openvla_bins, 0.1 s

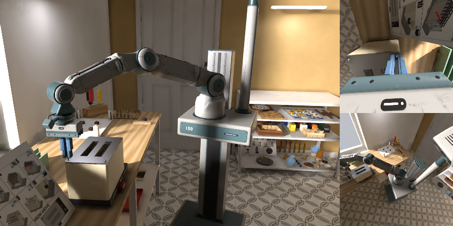R -364 147 948, -1 96 29, -100 -3 6, 8. Base. Camera 623, 1 -96 -29

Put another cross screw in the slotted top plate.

128 129 128 128 128 128 0 128 128 128
